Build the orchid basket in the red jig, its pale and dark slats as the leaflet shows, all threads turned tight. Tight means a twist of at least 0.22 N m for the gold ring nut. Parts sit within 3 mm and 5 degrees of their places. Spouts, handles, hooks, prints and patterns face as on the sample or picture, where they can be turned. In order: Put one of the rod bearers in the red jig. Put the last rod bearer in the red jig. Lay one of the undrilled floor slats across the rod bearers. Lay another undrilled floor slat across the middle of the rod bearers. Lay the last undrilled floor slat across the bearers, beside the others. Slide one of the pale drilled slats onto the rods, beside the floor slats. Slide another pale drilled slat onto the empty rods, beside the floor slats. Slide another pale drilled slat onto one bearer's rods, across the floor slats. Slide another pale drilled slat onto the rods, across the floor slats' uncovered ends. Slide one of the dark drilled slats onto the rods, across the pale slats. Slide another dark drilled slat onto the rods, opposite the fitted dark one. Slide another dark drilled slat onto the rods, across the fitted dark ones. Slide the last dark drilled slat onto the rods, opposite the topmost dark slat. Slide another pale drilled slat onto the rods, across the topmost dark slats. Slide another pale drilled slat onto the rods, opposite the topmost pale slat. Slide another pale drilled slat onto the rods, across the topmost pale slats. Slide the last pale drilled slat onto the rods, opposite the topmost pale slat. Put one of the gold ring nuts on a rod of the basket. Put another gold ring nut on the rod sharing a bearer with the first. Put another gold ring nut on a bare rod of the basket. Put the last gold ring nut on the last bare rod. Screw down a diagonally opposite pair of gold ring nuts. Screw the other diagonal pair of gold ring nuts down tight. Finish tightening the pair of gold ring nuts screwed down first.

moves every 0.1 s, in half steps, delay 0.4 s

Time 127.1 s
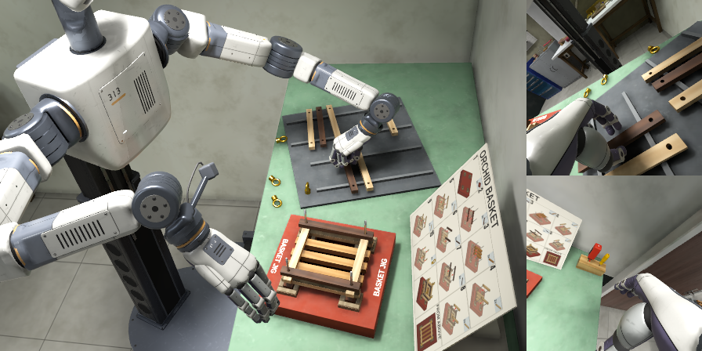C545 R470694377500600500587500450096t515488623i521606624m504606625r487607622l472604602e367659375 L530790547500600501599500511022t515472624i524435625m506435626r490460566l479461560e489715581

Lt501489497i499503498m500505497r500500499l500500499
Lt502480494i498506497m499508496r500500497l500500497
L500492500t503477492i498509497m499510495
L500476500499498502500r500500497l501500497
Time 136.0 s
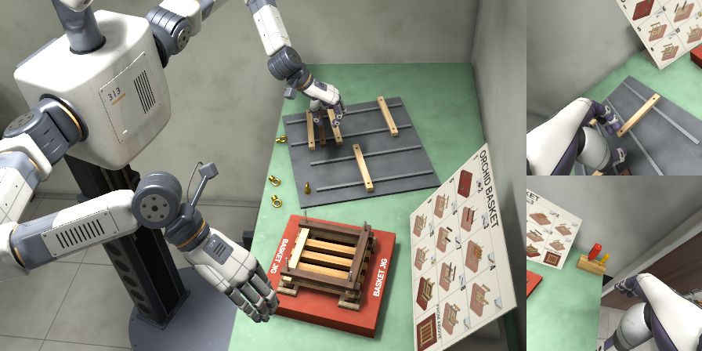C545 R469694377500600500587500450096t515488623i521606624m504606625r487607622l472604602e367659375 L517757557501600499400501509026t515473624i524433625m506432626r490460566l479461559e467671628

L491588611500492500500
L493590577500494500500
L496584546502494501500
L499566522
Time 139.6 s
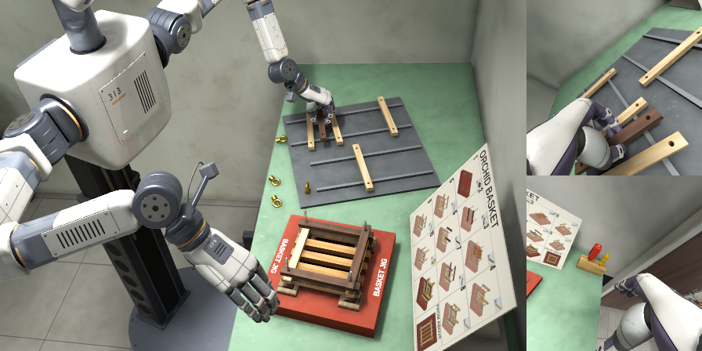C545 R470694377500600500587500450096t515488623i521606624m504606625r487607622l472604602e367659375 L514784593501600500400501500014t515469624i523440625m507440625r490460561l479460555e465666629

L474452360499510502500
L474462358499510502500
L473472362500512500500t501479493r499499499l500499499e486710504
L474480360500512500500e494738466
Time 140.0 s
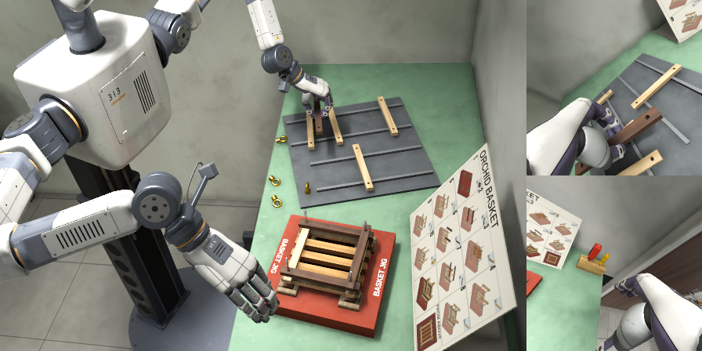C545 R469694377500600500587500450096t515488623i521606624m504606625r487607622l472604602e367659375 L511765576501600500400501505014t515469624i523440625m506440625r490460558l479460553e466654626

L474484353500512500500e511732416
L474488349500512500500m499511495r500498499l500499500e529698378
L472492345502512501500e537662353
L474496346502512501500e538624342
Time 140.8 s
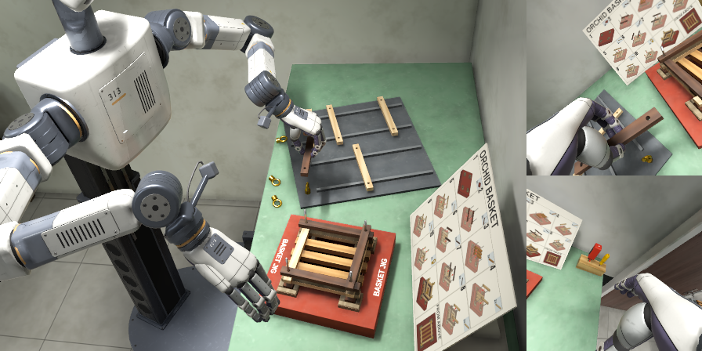C545 R470694377500600500587500450096t515488623i521606624m504606625r487607622l472604602e367659375 L502754524500600500402500519014t515469624i523440625m506440626r490458556l478458551e470718608

L473502355500510500500e506518353
L476502366500508500500e500508368
L479506389498506499500e495502393
L484510417
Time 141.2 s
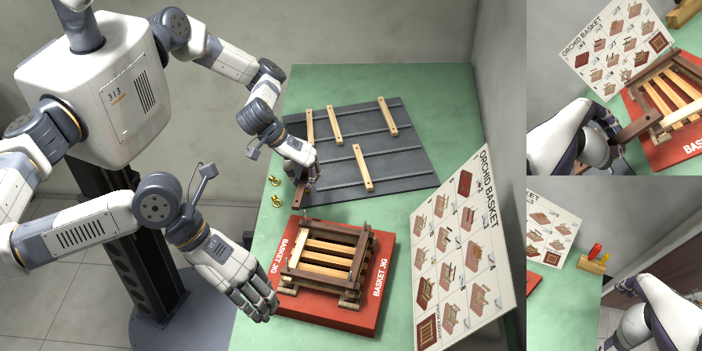C545 R469694377500600500587500450096t515488623i521606624m504606625r487607622l472604602e367659375 L496754495500600500403500526014t515469624i523440625m506440626r490457556l478458551e475733577

L489514447498502499500
L495514472
hold
hold
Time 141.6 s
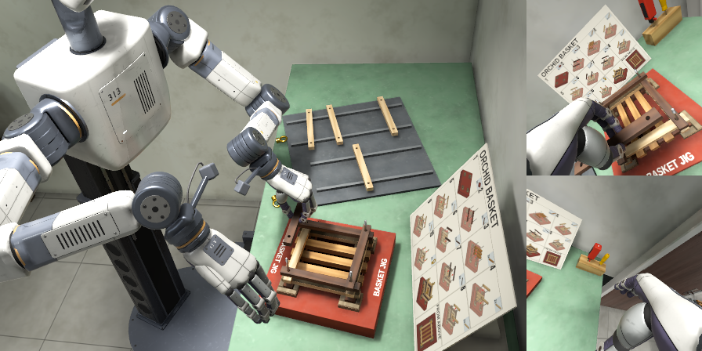C545 R470694376500600500587500450096t515488623i521606624m504606625r487607622l472604602e367659375 L491755465500600501405500532014t515469624i523440625m506440626r490457556l478458551e476735551

hold
L500500500
hold
hold
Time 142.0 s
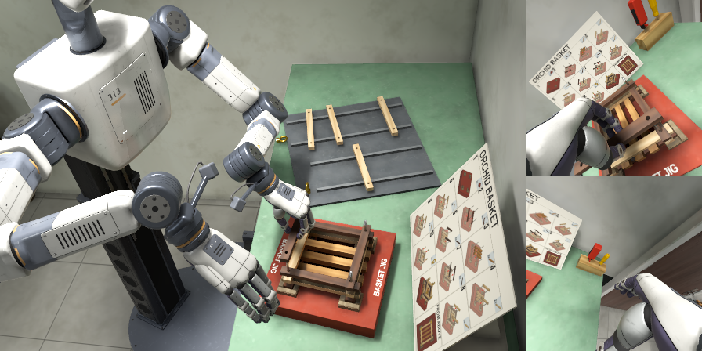C545 R470694377500600500587500450096t515488623i521606624m504606625r487607622l472604602e367659375 L489757457500600500406500533014t515469624i523440625m506440626r490457556l478458551e474736544

L498500499503502499500
L498502499505502499500
L498506499
L498510499
L498512499
L500512500
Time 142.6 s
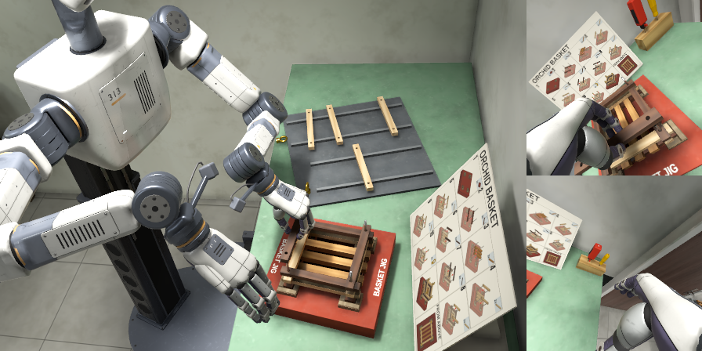C545 R470694377500600500587500450096t515488623i521606624m504606625r487607622l472604602e367659375 L489757457501600501406500534014t515469624i523440625m506440626r490457556l478458551e474736544

L500512500
L500512500
L500510500
hold
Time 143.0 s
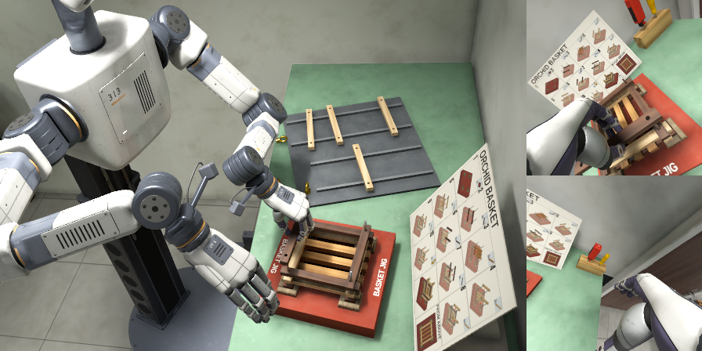C545 R469694377500600500587500450096t515488623i521606624m504606625r487607622l472604602e367659375 L489759457501600502406500534014t515469624i523440625m506440626r490457556l478458551e474736544

hold
hold
L500506500
L500516500
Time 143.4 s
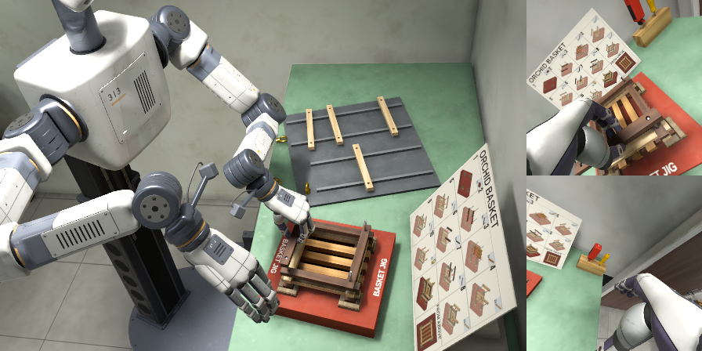C545 R469694377500600500587500450096t515488623i521606624m504606625r487607622l472604602e367659375 L489761457501600502406500534014t515469624i523440625m506440626r490457556l478458551e473737544

L500528500
L500534500
L500536500
L500532500t500485495i499507497m500508496
L500524500t500495499i500502499m500503499
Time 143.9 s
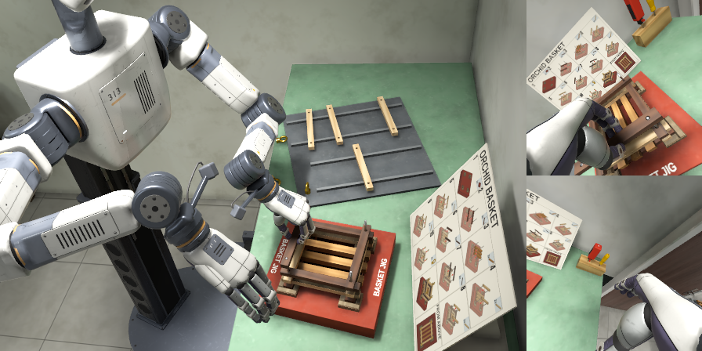C545 R469694377500600500587500450096t515488623i521606624m504606625r487607622l472604602e367659375 L489762457501600502406500534014t515469624i523440625m506440626r490457556l478458551e473737545

L500514500t500501500i500499500m500499500
L500508500t500503500i500497500m500497500
Lt500504500i500495500m500495500
Lt500504500i500494500m500493500r500502504l500502503
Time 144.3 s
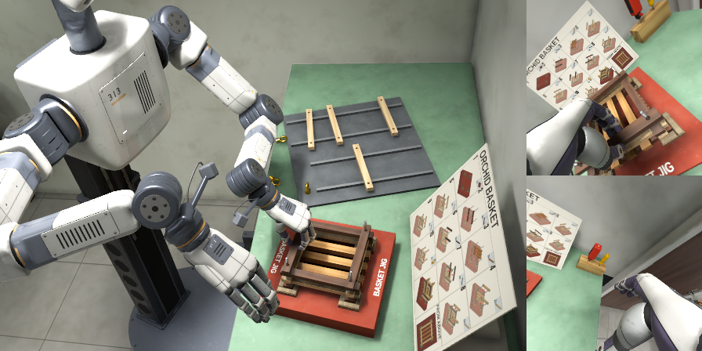C545 R470694377500600500587500450096t515488623i521606624m504606625r487607622l472604602e367659375 L489769457501600502406500534014t515469624i523440625m506440625r490457556l478458551e471739546

Lt501502500i500496500m500496500l500501503
Lt501500500r500502507l501502505
L500490500r500500504l501501502
L500474500t500499500r500500502l501502503e512490495
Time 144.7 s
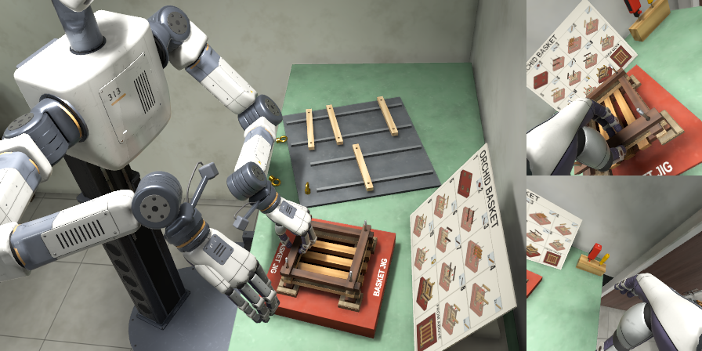C545 R469694377500600500587500450096t515488623i521606624m504606625r487607622l472604602e367659375 L489771457501600502406500534020t514472624i523437625m506437626r490457556l478458551e470739547

L506456510500498500500r500500502l501501503e520486502
L518442529500496500500
L536442558500492500500r500500502l500500502
L555450589500490500500r500500502
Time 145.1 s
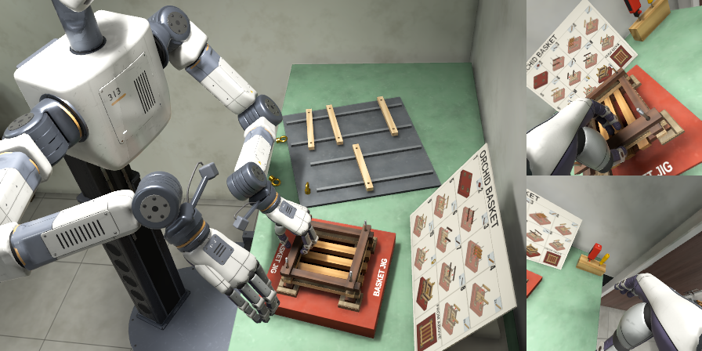C545 R470694377500600500587500450096t515488623i521606624m504606625r487607622l472604602e367659375 L489771457501600502406500534026t515474625i524433625m506433626r490459561l478460555e471739547

L568468613499486502500l500500501
L574480624499484502500e518476612
L576492625500484500500
L575498622500484500500
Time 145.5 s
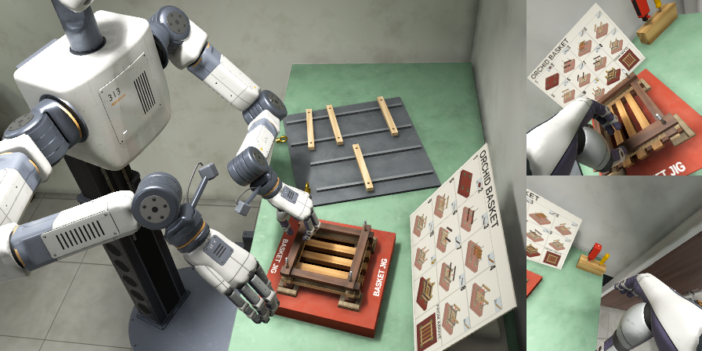C545 R469694377500600500587500450096t515488623i521606624m504606625r487607622l472604602e367659375 L492761462501600502405501531026t515473625i524433625m506433626r490459564l479461558e475736549

L575504622500482500500
L575508622500480500500e491462608
L575514622500482500500e488458601
L575522622500482500500e483456597
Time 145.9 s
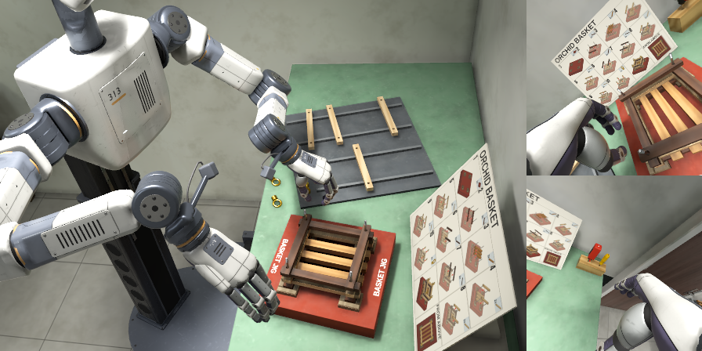C545 R470694377500600500587500450096t515488623i521606624m504606625r487607622l472604602e367659375 L504756482500600502403500523026t515473625i524433625m506433626r490459566l479461559e478732570

L573532621498482499500e477458588
L571542617498482499500e477460577
L564558609498484499500
L558576596500484500500
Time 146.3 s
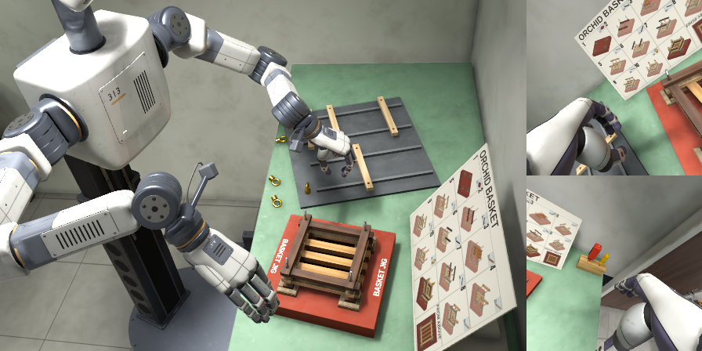C545 R469694377500600500587500450096t515488623i521606624m504606625r487607622l472604602e367659375 L521757509500600501400500510026t515473625i524433625m506433626r490459566l479461559e476725590

L545586574500486500500
L530584548500490500500
L515572525500494500500
L504552509
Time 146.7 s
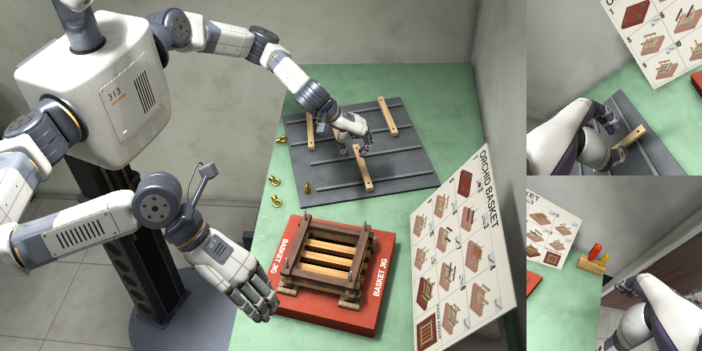C545 R469694377500600500587500450096t515488623i521606624m504606625r487607622l472604602e367659375 L533764529500600500400500500026t515473625i524433625m506433626r490459566l479461559e472718606

L501532503501498498500
hold
hold
hold
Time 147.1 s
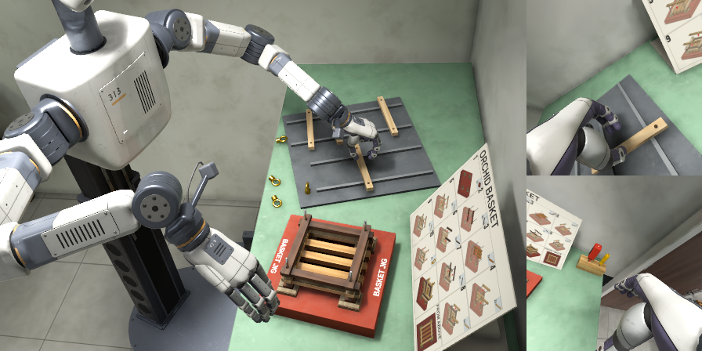C545 R470694377500600500587500450096t515488623i521606624m504606625r487607622l472604602e367659375 L541781542499600500400499491026t515473625i524433625m506433626r490459566l479461559e468720607

L500508500
L500518500498500499500
L498528499
L498528499t500495500i500504500m500506500
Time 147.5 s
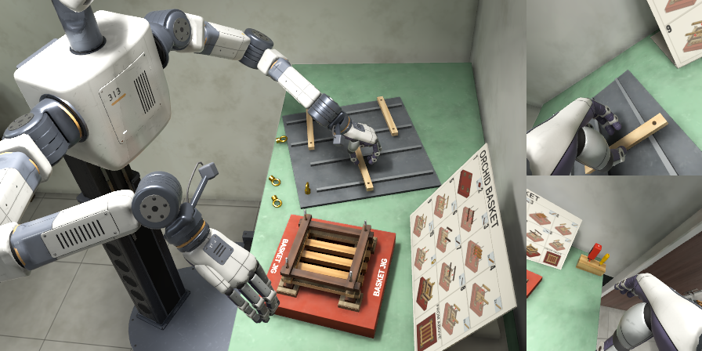C545 R469694377500600500587500450096t515488623i521606624m504606625r487607622l472604602e367659375 L541785543500600500400500490026t515473625i524433625m506433626r490459566l479461559e468722606

L498526499
L500520500t500495500i500504500m500506500
L500512500t500495500i500504501m500506500
Lt500500499i500504500m500501499
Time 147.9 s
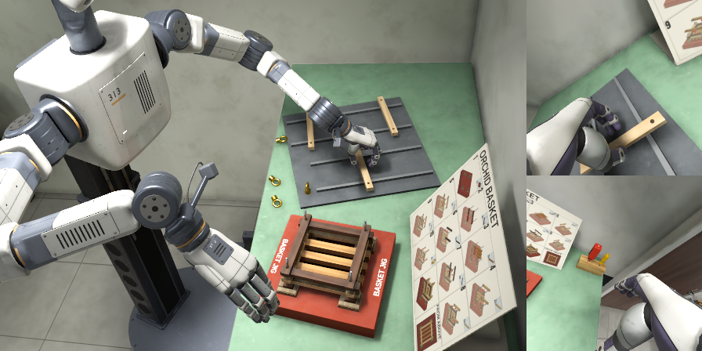C545 R469694377500600500587500450096t515488623i521606624m504606625r487607622l472604602e367659375 L541789542500600500400500490025t515473625i524433625m506433626r490459566l479461559e467723606

L500502500t500500499i500505500
Lt500492498i500503499m500505498
Lt501483496i499505498m500508497r500500498l500499498
Lt502476492i498508496m499511496r500500497l501500497
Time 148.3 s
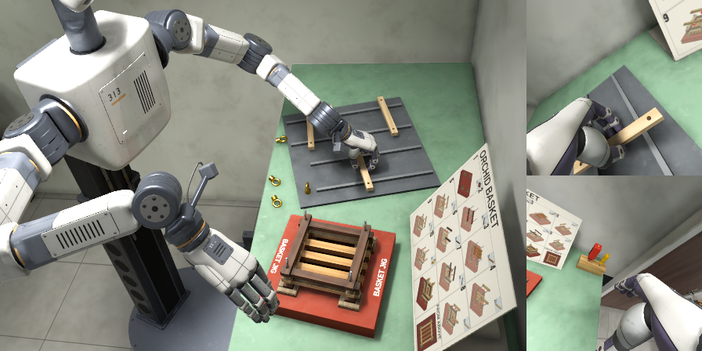C545 R469694377500600500587500450096t515488623i521606624m504606625r487607622l472604602e367659375 L541792542501600500400500490016t515470625i524438626m506439626r490459566l479461559e466725605

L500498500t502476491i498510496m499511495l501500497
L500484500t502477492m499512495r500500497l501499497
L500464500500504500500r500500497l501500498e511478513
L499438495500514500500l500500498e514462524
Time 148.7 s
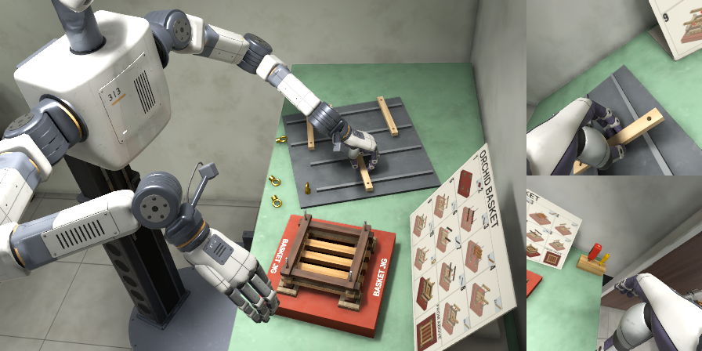C545 R469694377500600500587500450096t515488623i521606624m504606625r487607622l472604602e367659375 L541792542500600500400500490015t515469625i524439626m507439625r490459565l479461558e466725605

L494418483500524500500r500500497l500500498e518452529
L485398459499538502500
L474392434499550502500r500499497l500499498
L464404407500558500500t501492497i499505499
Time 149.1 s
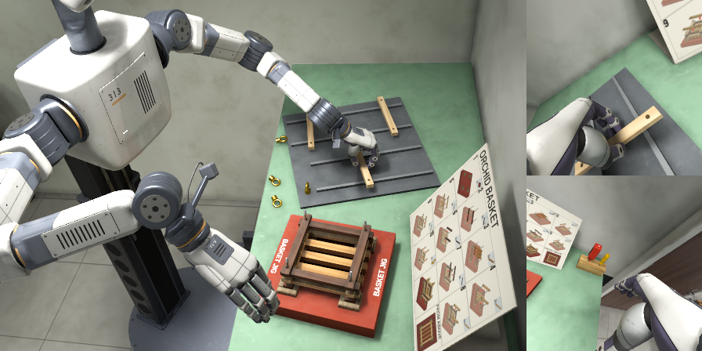C545 R470694377500600500587500450096t515488623i521606624m504606625r487607622l472604602e367659375 L541788542501600500400500492014t515468624i523439625m506440626r490459561l479461555e467723606

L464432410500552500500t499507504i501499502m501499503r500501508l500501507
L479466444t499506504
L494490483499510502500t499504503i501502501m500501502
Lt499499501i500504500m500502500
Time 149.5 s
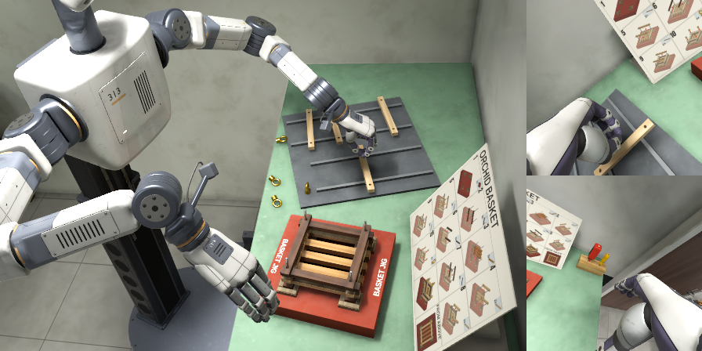C545 R469694377500600500587500450096t515488623i521606624m504606625r487607622l472604602e367659375 L538769533500600499402500519000t516454620i523445623m506448622r490459558l479460552e471714610

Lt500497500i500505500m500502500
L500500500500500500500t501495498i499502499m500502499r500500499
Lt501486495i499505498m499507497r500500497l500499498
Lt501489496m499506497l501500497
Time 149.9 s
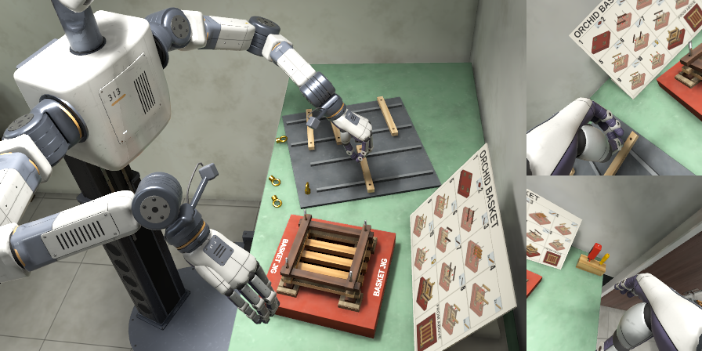C545 R470694377500600500587500450096t515488623i521606624m504606625r487607622l472604602e367659375 L534762523500600500407500537000t515459624i524445625m506448625r490460566l479461560e474713608

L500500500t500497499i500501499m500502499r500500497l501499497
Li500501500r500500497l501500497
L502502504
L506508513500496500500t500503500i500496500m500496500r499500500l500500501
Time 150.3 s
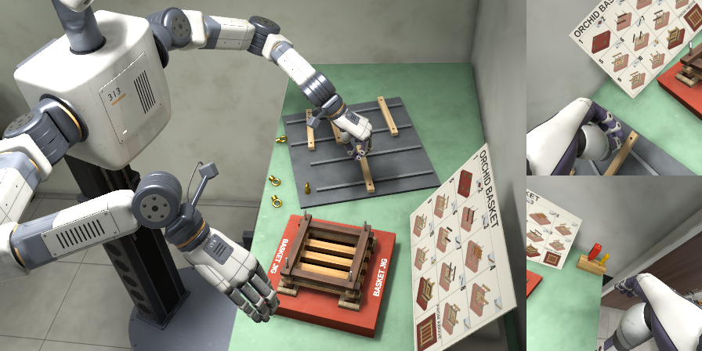C545 R469694377500600500587500450096t515488623i521606624m504606625r487607622l472604602e367659375 L534762524500600500407500537000t515456624i523448625m506449625r490460564l479461559e474713608

L513516526500490500500t500512501i501489501m500488501r499500503l500500503
L522528543500480500500t500516501i501487501m500485501r500499504l500500504
L530540556500470500500i500489500m500488500r500499503l500500502
L534560566500460500500t500507500r500500502l500500501
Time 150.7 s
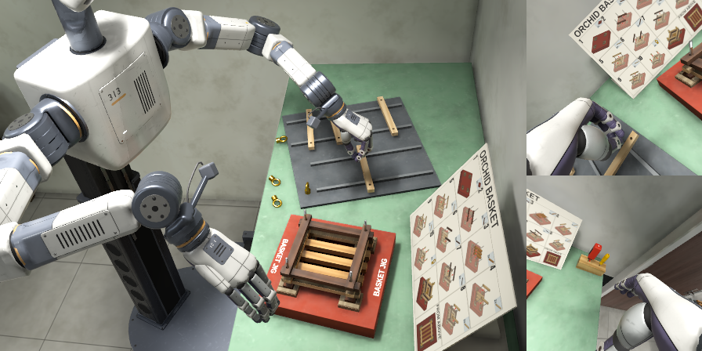C545 R469694377500600500587500450096t515488623i521606624m504606625r487607622l472604602e367659375 L534763524500600500407500537000t515457624i524448625m506449625r491460561l479461555e474713608

L531574562500456500500
R500500500 L522578545501460498500
L514566527501470498500
L506550510501480498500
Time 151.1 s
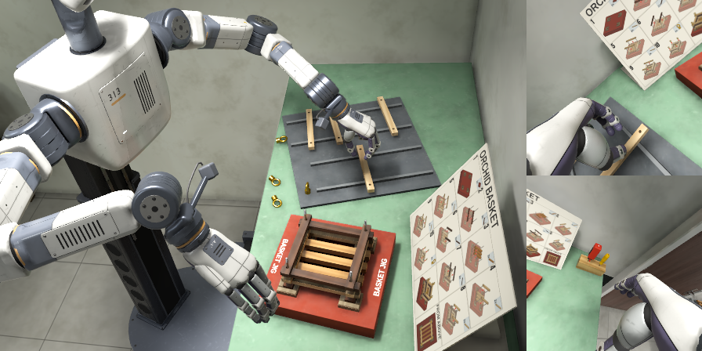C545 R469694377500600500587500450096t515488623i521606624m504606625r487607622l472604602e367659375 L539769533500600500402500522023t515472625i524434626m506434625r490459565l479461559e472713610

L500532504
L499516502502496501500
hold
hold
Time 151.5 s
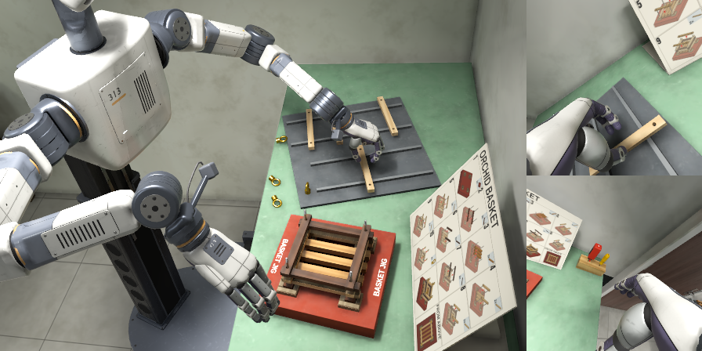C545 R470694377500600500587500450096t515488623i521606624m504606625r487607622l472604602e367659375 L543782541500600499400500498026t515473625i524433625m506433625r490460566l479461559e469719608

hold
L501508498
L501518498499500497500
L499526497
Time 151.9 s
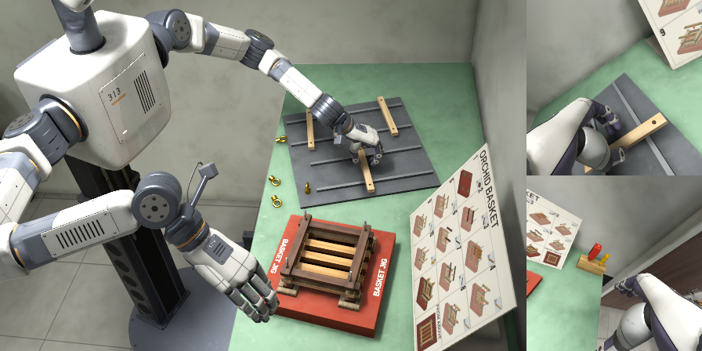C545 R469694377500600500587500450096t515488623i521606624m504606625r487607622l472604602e367659375 L543785541500600500400500495026t515473625i524433625m506433625r490460566l479461559e468722606

L498530499t500494500i500505500m500504500
L500526500
L502520501t500494500i500505500m500504500
L501510498t500495500i500505500m500505500
Lt500500499i499500500
